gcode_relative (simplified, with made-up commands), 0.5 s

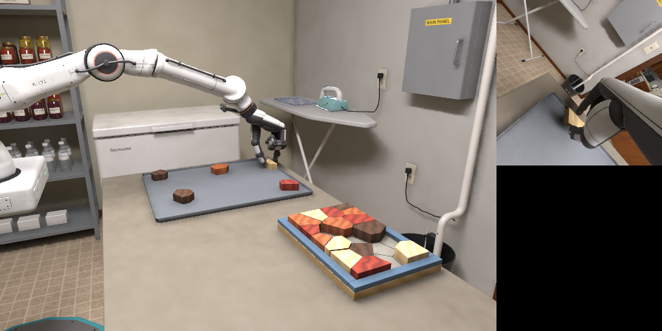R 931 72 880, 3 -18 -98, 99 17 0, 16, tips 21 40 176, 21 93 178, 9 62 105, -14 57 94, -30 55 85. Base. Camera 389 -1089 1283, 35 88 -32, 93 -37 -2

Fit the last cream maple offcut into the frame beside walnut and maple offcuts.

G91 G1 X-16.2 Y-2.4 Z-0.1 A0.0 B0.0 C0.0 S16.5
